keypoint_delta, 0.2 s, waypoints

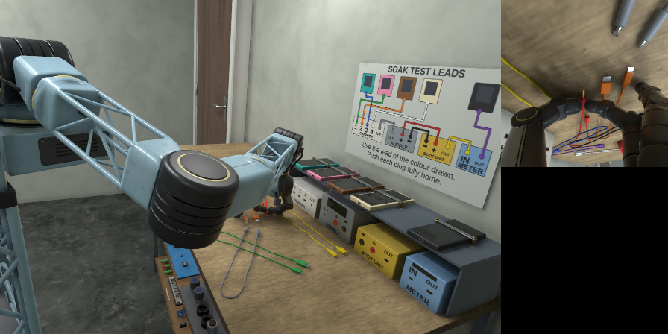R 86 473 951, -10 93 35, -99 -10 -1, 3, tips 0 -16 158, 30 96 175, 0 10 161, -30 95 176. Base. Camera 489, 2 32 95, 100 -7 0

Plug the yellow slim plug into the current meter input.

R498508495496500498505501498t500510495i500499500m500485491r500500500
